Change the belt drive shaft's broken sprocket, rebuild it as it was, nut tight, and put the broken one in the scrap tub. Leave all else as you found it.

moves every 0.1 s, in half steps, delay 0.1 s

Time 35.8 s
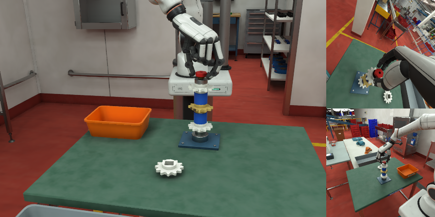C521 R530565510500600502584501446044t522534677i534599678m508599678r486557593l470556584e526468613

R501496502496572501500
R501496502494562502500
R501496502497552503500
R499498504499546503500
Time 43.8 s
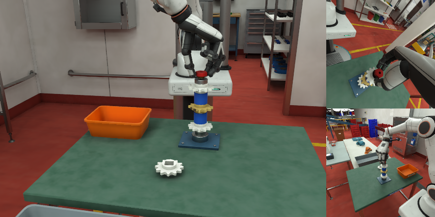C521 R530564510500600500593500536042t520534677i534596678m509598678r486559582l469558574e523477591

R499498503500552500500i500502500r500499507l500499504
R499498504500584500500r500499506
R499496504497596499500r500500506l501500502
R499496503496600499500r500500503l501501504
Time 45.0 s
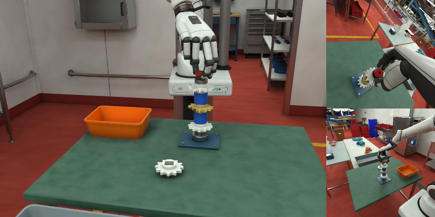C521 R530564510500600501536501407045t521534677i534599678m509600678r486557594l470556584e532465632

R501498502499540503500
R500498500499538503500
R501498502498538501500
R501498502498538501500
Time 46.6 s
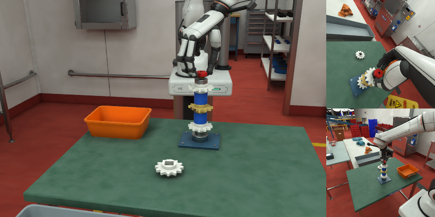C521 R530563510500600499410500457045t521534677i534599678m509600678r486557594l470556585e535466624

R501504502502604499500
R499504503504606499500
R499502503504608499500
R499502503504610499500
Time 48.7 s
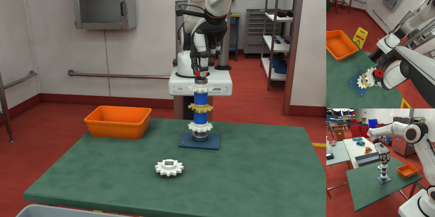C521 R530564509501600500480500598030t523539676i534591678m508591677r486557589l470556580e535484580

R501496502501388502500t501530490m500486494r500501496l500501497
R499496503500390500500i497484495r500501496l500501497
R499496503498390501500r499501496l500501497
R501496502498392501500
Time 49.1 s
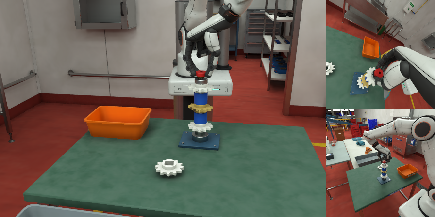C521 R530564510501600501414500550030t522539676i535590678m509591677r486558584l470558576e541475595

R501494504498392501500t501530491m499486495r499501497l500501497
R501496504498398501500
R501496504497400499500r500502498
R499496504497408499500
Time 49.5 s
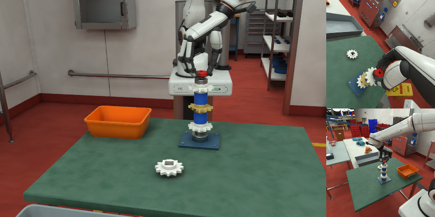C521 R530564510500600501402500482030t522540676i534590678m509591677r486559581l469559573e537467617

R499496504497414499500
R499496504497422499500
R499496504497436499500t500529490r500501499
R499496504497452497500
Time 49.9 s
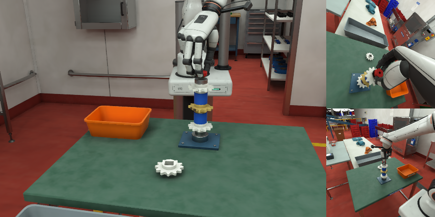C521 R530564510499600502441501419030t522540676i534590678m508591677r486560580l469559572e533465635

R499496504497458497500
R499496503499460498500
R499496503499460498500
R499496503499460498500
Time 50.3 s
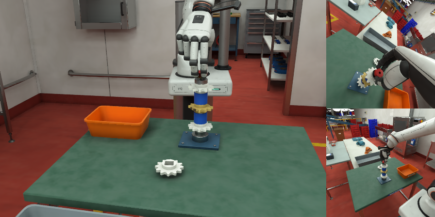C521 R530564510499600501472501404030t522540676i534590678m508591678r486561579l469559572e533465640

R497496503499460498500
R497496503499462498500
R497496503499462498500
R499496503499462498500
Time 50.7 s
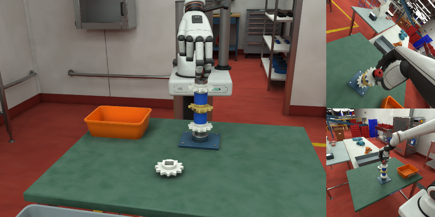C521 R530564510499600500502500400030t522540676i534590678m508591678r486561579l469559572e533465639

R499496503501462497500
R497496503501458497500t500529491
R497496503501452497500
R498494501501450497500
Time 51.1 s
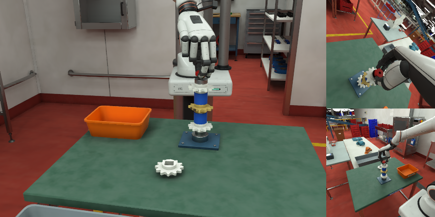C521 R530564510499600500532501405030t522540676i534590678m508591678r486561579l469559572e533465635

R498494501501450497500
R497494503501442497500
R496494501501428497500
R498494501501420497500
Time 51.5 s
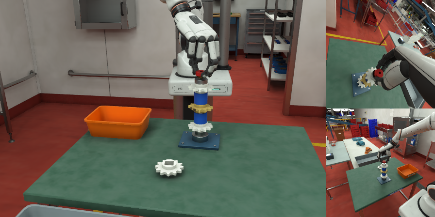C521 R530564510499600500562500421030t521540676i534590678m508591678r486561579l469559572e530466625

R498492501502414499500
R498492501502404499500
R498492501504400499500
R498492501504404499500
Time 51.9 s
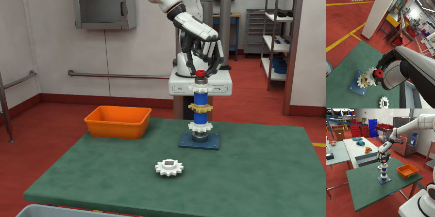C521 R530564510499600498598501483030t521540676i534590678m508591678r486561579l469559572e524470606

R500492500504424499500
R500496500504462501500
R500498500504490501500
hold
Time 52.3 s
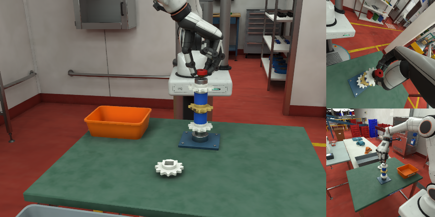C521 R530563510500600498594500535030t520540676i534590678m508591678r486561579l469559572e523476592

Rt500527492i497485495m500486494r499501500
Rt500519495i498489497m500490496r499501499l500501500
hold
R499496503
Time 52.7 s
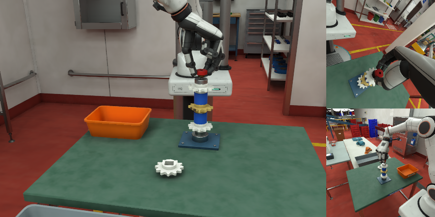C521 R530563510500600500593500536030t520539676i534590678m509591678r486561579l469559572e523477591

R499490503
R499480503
R499470503
R496464501
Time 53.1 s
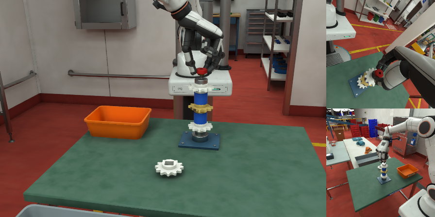C521 R530561510500600500593500536030t520539676i534590678m509591678r485561579l468560572e523477591

R491462497t501521495r500500501
R481468493500506500500
R474484489500512500500t501524493i497488496m500488495l501499500
R461496483500518500500t502527492i497486496m500487495
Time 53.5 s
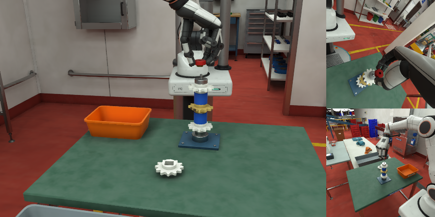C521 R528553508500600500594500534031t520539677i534590678m509591678r486561579l468560572e522477592

R444506476500524500500t502530490i497485495m500485494
R439512473500524500500r500500499
R452518480500520500500
R467526487498520501500t503530491
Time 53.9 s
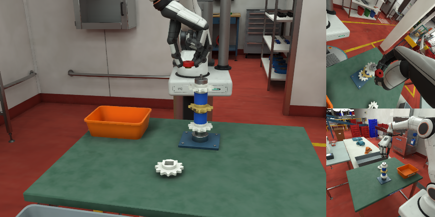C521 R519554504500600501598500521030t520539676i534590678m509591677r486561580l469559572e517479588

R471536488499524503500
R464550484499528503500
R458568480498532501500
R454578479496536501500
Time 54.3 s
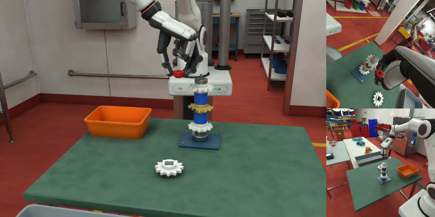C521 R511561500500600502600500504030t520539676i534590678m509591677r486561579l469559572e514481587

R452582482496536501500
R452582480496536501500
R454580479496536501500
R454580479496536501500
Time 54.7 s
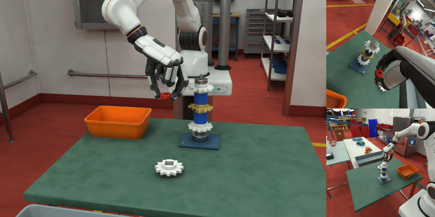C521 R499580494500600502597500474030t520539676i534590678m509591677r486561579l469559572e508484585

R452582480496536501500
R454580479497534503500
R456576480497534503500
R464562484497530503500
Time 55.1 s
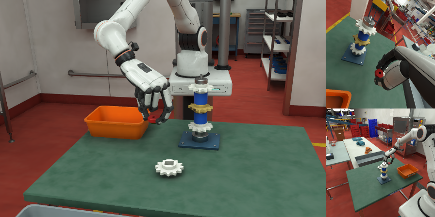C521 R489598489501600502586500449030t520539676i534590678m509591677r486561579l469559572e502489581

R476544489496524501500
R486536494496516501500
R489546497497508503500
R493558498
